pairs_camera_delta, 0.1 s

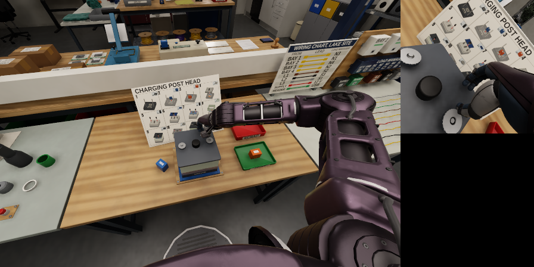R 17 -2 625, 0 62 78, -54 -66 52, 33, tips 11 20 104, 20 66 106, 5 66 105, -9 34 55, -18 33 50. Base. Head -13 52. Camera 650, 0 -62 -78

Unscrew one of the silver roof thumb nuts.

position x=-6 y=+9 z=-6 rotation rx=+0.0 ry=+0.0 rz=+0.1 grip=+5 thumb thumb_x=+4 thumb_y=-6 thumb_z=+1 index index_x=+0 index_y=+0 index_z=+0 middle middle_x=+0 middle_y=+0 middle_z=+0 ring ring_x=+0 ring_y=+0 ring_z=+0 little little_x=+0 little_y=+0 little_z=-1 | base forward=+0 left=+0 turn_left=+0.0
